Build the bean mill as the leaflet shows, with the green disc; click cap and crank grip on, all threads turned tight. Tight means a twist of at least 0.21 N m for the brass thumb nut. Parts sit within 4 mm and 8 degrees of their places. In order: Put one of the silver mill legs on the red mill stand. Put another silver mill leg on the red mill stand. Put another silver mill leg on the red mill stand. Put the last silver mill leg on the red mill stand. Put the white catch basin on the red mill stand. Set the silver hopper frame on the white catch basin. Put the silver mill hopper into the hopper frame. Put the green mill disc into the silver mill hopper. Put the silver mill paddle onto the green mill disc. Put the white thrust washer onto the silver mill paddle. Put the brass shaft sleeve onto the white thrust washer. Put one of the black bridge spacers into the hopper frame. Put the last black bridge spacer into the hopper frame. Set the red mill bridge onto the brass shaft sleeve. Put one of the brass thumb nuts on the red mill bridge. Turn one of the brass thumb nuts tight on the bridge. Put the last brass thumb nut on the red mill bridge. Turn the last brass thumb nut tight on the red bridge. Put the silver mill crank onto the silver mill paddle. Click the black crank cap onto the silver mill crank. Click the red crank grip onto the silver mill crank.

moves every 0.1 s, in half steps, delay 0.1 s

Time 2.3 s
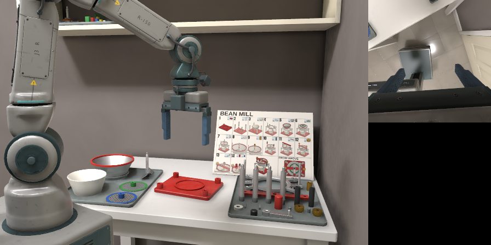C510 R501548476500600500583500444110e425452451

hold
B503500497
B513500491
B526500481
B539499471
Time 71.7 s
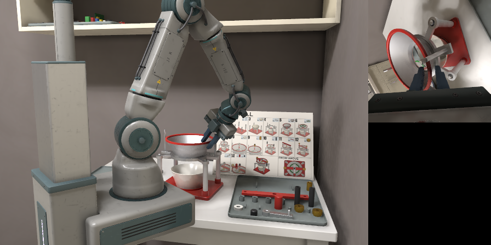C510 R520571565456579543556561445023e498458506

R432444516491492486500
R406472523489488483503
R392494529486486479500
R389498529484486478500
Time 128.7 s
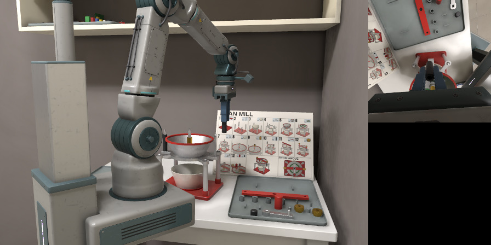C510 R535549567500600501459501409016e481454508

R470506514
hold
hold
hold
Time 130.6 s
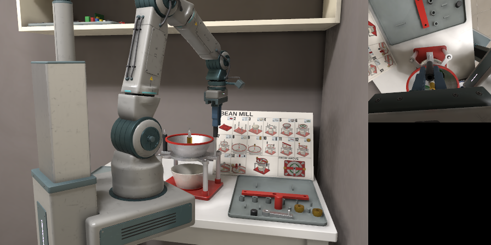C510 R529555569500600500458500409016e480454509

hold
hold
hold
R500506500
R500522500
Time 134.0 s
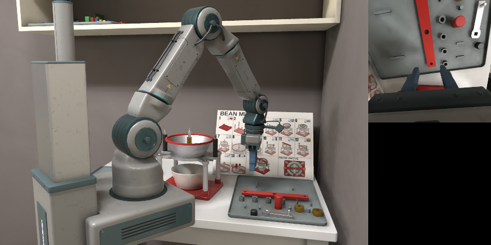C510 R563594557499600500472500404045e514471524

R551570484
R527552492501496498500
R511526497
hold
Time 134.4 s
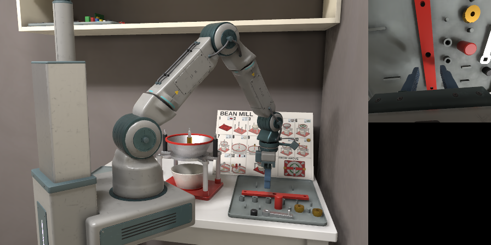C510 R574608554500600500477500403045e526481526

hold
hold
hold
R499518502
R499536502
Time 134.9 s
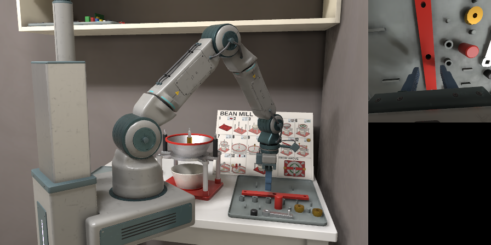C510 R575609554500600500477500403045e527481526

R499546502499500502500
R502538501
R500522500
hold
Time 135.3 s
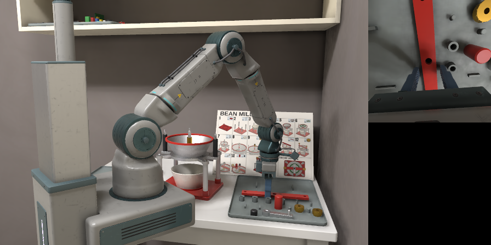C510 R575616554500600500477500403045e530486528

R500500500
hold
hold
R500500500500500500460
R500500500500500500460
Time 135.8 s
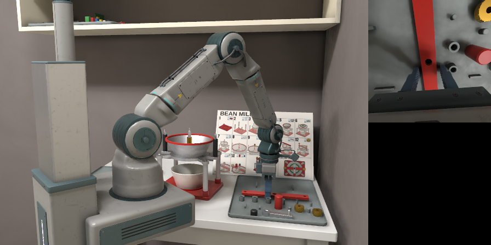C510 R575618554500600500477500403044e531487529

R500500500500500500470
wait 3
R500476500
R498448504
R492416511500502500500
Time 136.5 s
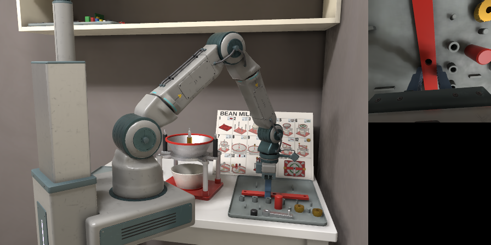C510 R575617554499600500477499403029e530486528

R480400521500504500500e448444479
R470392531500504500500
R464394538500506500500
R460398542500506500500
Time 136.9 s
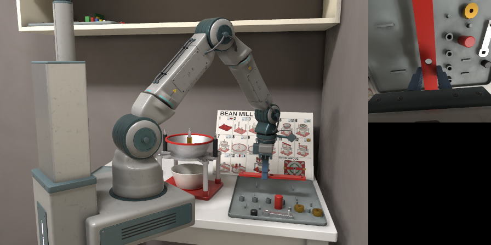C510 R571598558500600500475500403029e520475525

R457400543500506500500
R449404541500506500500
R441408539500506500500
R430416538499506502500
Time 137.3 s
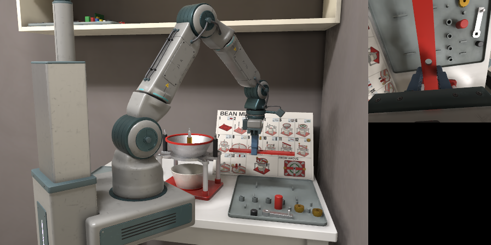C510 R563578566500600500471500404029e507466523

R420424535499506502500
R410436534500506500500
R403444530500506500500
R396452526500506500500
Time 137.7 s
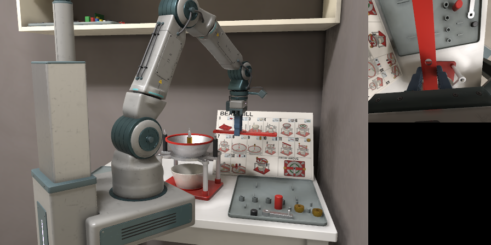C510 R548563574500600500467500406029e494460519

R394462525500506500500
R388474522499506502500
R386484519499506502500
R385494516502506501500
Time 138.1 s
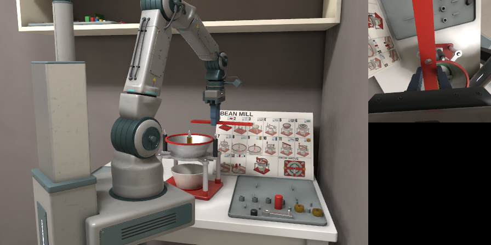C510 R526555579500600500462500407029e482455514

R389500513500504500500
R407510509500504500500
R430518504
R462514500
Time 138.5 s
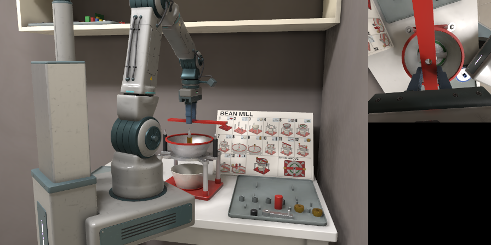C510 R504555582500600500459500409029e475454510

hold
R500500500
hold
hold
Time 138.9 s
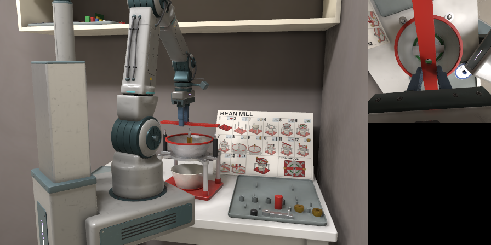C510 R499557582500600500459500409029e474454510

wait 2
R500500500
R500506500
R500510500
R500512500
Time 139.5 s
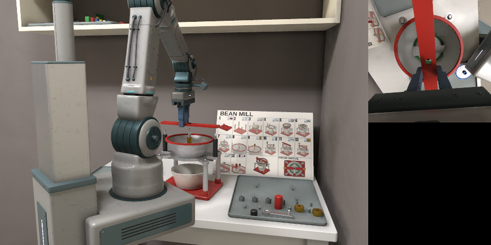C510 R500558582500600500459500409029e474454510

R499510502
R499512502
R500512500
R500512500
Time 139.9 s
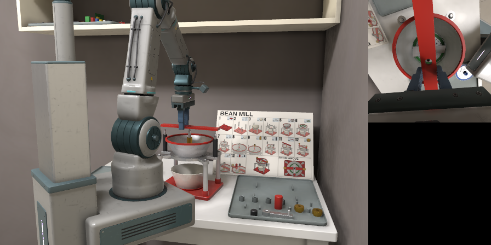C510 R499560582500600500459500409029e475454512

R500510500
R500510500
R500510500
R500512500
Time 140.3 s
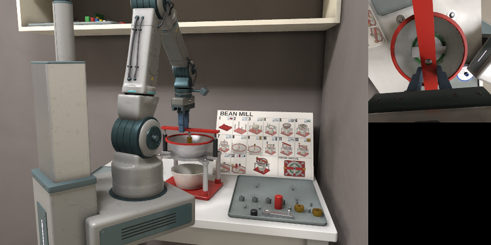C510 R499563582500600500459500409029e476454513

R500512500
R500512500
R501510498
R501512498
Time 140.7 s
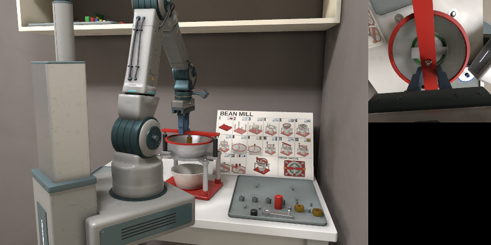C510 R499565582500600500459500409029e476455514

R500512500
R500512500500502500500
R500510500
R500510500
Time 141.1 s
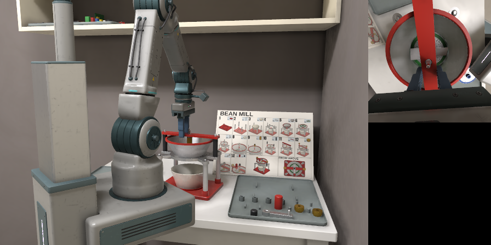C510 R499568582500600500458500409029e477455516

R500510500
R500498500
hold
hold
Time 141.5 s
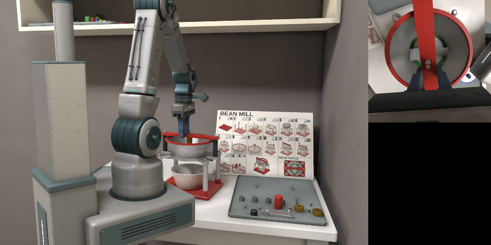C510 R500568582500600500458500409029e478455516

hold
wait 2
R500500500500500500510
hold
hold
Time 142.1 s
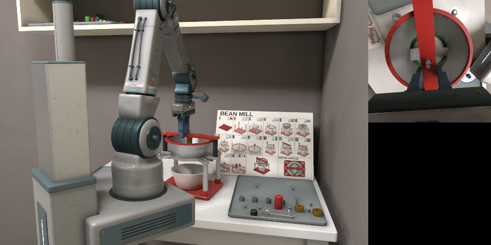C510 R499568582500600500458500409035e477455516

hold
R500496500
R500478500
R504454497
R517436493500498500500
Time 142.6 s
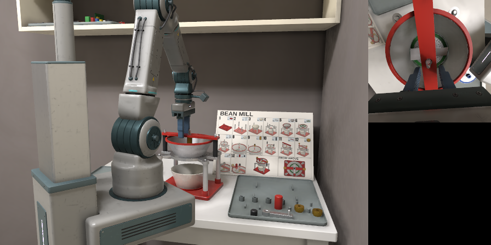C510 R499567583500600500458500409039e477455515

R536436487500496500500
R566456478500492500500
R591482469500490500500
R607504460500490500500
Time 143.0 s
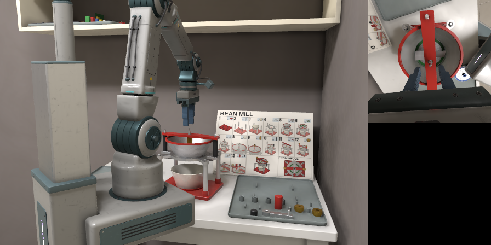C510 R506555580500600500461500408039e475454510

R607516453500490500500
R599528446500488500500
R595536442500488500503
R591542440498490499500
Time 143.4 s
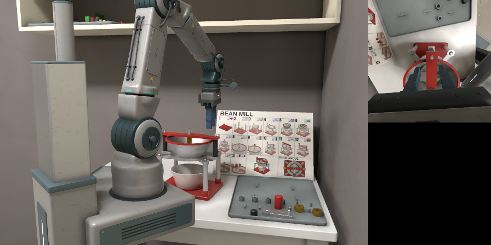C510 R527558571499600500468500405039e480454510

R590542441498490499500
R588544440501490498500
R588548440501488498500
R587552440501488498500
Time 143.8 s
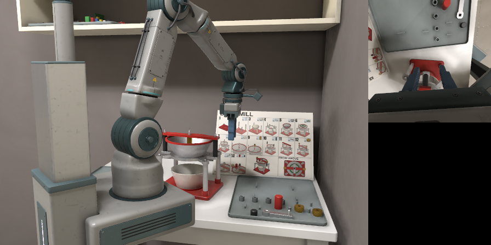C510 R545566559499600500475500403042e489457513

R585556443500488500500
R582558444500490500500
R582562444498490499500
R579564445499490497500
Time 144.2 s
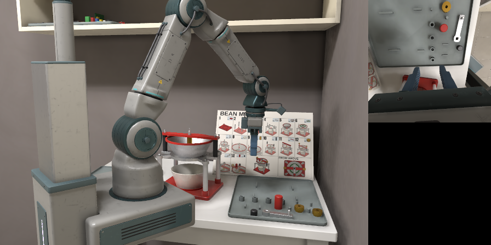C510 R562577547499600500483500401042e503462515

R578568447501490498500
R577570448501490498500
R575572449500490500500
R574574451500492500500
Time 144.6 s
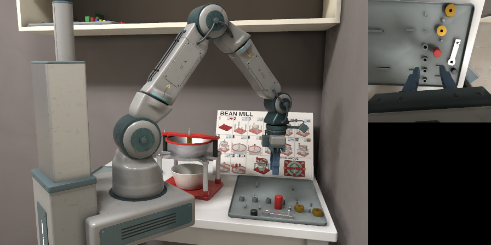C510 R577591536499600500490500401042e518470515

R569572451500494500500
R558564459501496498500
R544552469
R523530483
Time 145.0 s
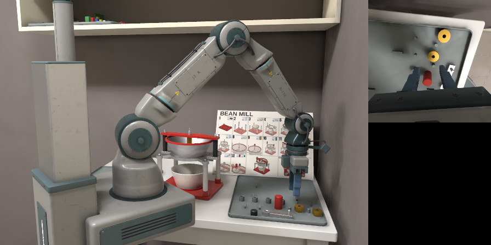C510 R591605526499600500495500400042e533482512

hold
hold
hold
hold
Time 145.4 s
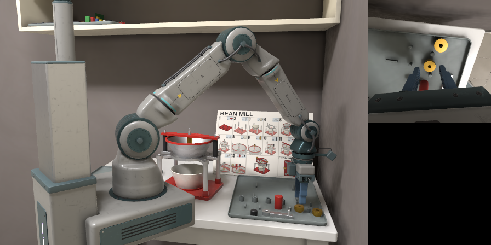C510 R594609524500600500495500400042e536485511

R499518502
R497536501
R497546501
R500538500
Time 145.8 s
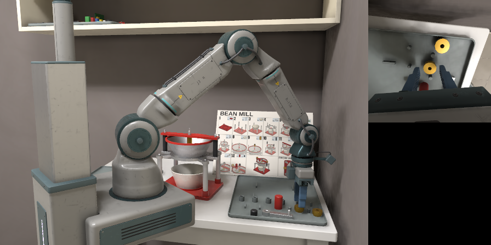C510 R593614524500600500495500400042e537487512

R500522500
R500510500
hold
hold
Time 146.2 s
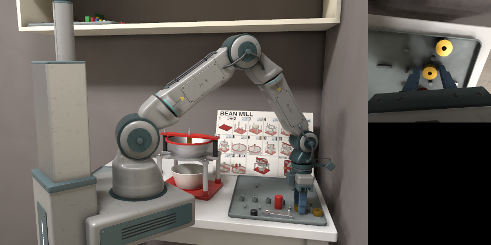C510 R593618524500600500495500400042e540490512

hold
R500498500498500499460
R500498500498500499460
R500500500500500500467
hold
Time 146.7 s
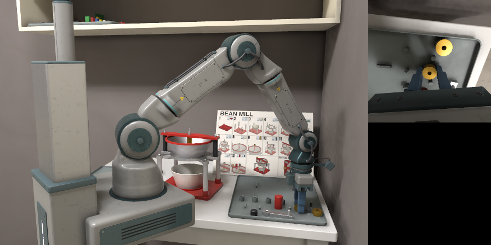C510 R593618524500600500495500400029e540490513

hold
hold
R499474502500498500500
R493446505500490500500
R470424514500468500500
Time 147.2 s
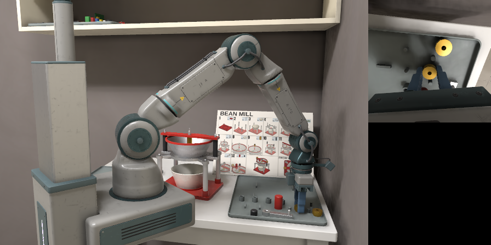C510 R593617524500600500495500400029e539489512

R444424525500444500500
R429432532500428500500e442438478
R423442534500422500500
R423450534499420502500
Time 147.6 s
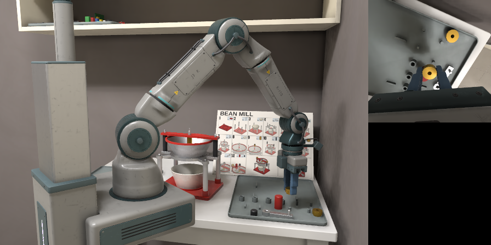C510 R584602529500600500528500404029e529477510

R422450536499420502500
R422450536500420500500
R422450536500420500500
R423450534500420500500
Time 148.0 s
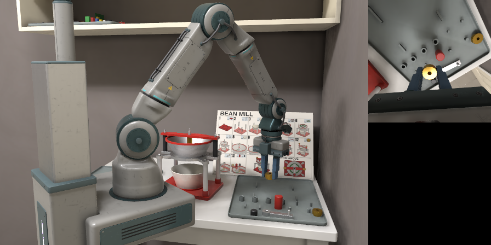C510 R569592536500600500574500433029e517468506

R422450536499420502500
R422450536499420502500
R422450536500420500500
R422450536500420500500
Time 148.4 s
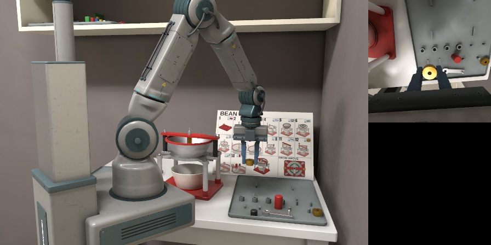C510 R554582543500600500598500483029e505461504

R422450536500420500500
R424452537499420502500
R423454538499420502500
R422456540499420502500
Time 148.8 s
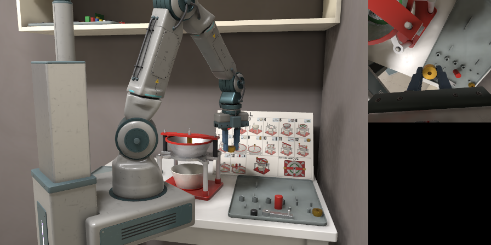C510 R538572550501600500593499537029e492456502

R421458542502420501500
R421460542502420501500
R420462544500420500500
R421464546499420502500
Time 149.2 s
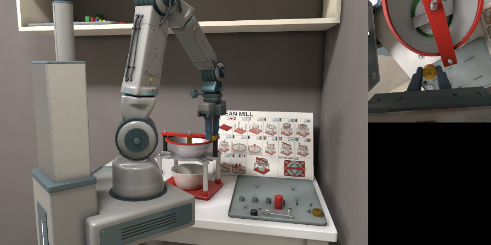C510 R523563559501600500559499581029e479453502

R423468547499420502500
R424474550499420502500
R423480552502420501500
R424488557502420501500
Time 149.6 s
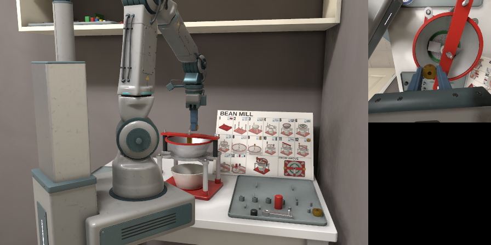C510 R507557568501600499507500600029e471452502

R425496560500420500500
R426502563500420500500e557508528
R427506565499424502500e569514537
R437512559501442503500e569518546
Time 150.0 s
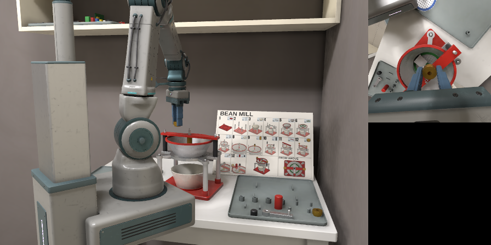C510 R492556580501600500453501588029e476453505

R449520552502462501500
R471514532502482501500
R488506514
hold
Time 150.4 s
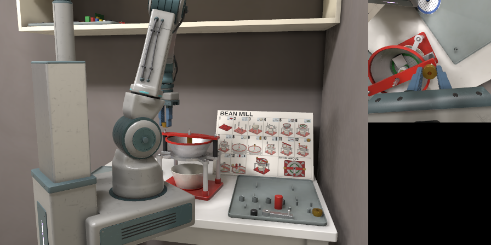C510 R481559591500600500429500570029e488456514

hold
hold
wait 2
R501502498
R500506500
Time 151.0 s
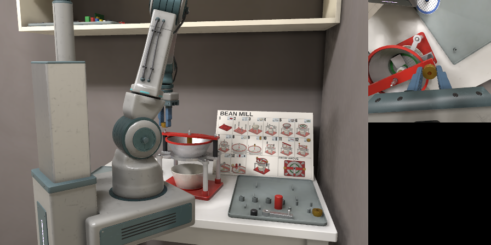C510 R481559591500600500429500570029e488457514

R500510500
R500512500
R500512500
R500510500
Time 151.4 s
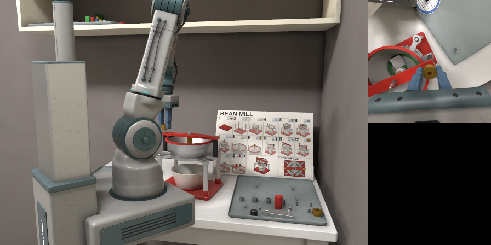C510 R481561591500600500429500570029e489457515

R500510500
R500512500
R500512500
R500508500
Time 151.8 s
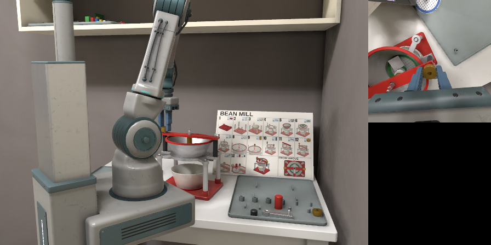C510 R481563591500600500429500570029e490458516

R500500500
hold
hold
hold
hold
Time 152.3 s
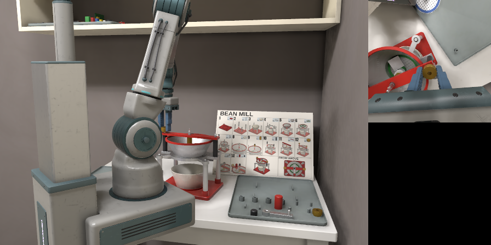C510 R481563591500600500429500570029e490458517

hold
R501500498500546500500
R501500498501592498500
R501500498501620498500
R501500498500620500500
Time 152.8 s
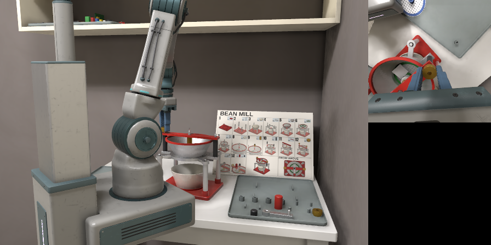C510 R481563591500600500461500592029e488457517

R501500498500620500500
R500500500500620500500
R500500500500622500500
R501500498500622500500
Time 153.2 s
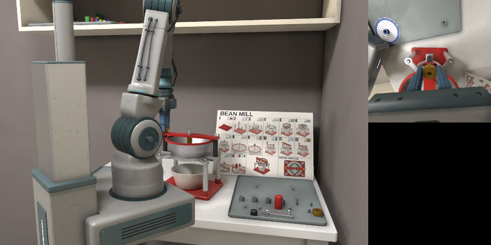C510 R481563591500600500542500591029e483456517

R499500497500622500500
R499500497500620500500
R498500499500620500500
R500500500500620500500
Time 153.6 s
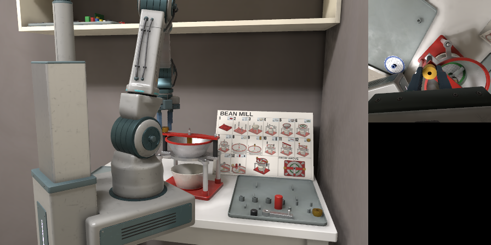C510 R481563591500600500592500539029e479456517

R500500500500622500500
R500500500500622500500
R498500499500622500500
R498498499500620500500
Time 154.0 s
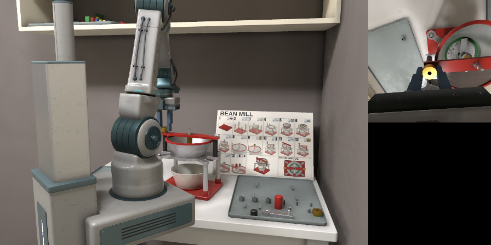C510 R481563591500600500586500449029e477455518

R498498499500620500500
R500498500500622500500
R500498500500622500500
R500498500500622500500
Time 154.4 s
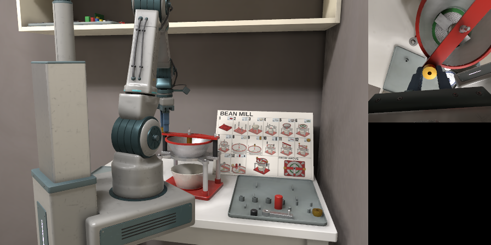C510 R481563591500600500520500402029e475455518

R500498500500620500500
R499498502500620500500
R499498502500620500500
R500498500500618500500
